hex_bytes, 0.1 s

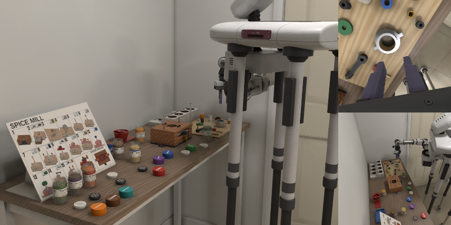R 312 462 2217, 0 100 0, 98 0 18, 30. Base. Camera 620, 0 23 97, 100 0 0

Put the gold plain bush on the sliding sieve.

8978808D6800800800BAA800800800
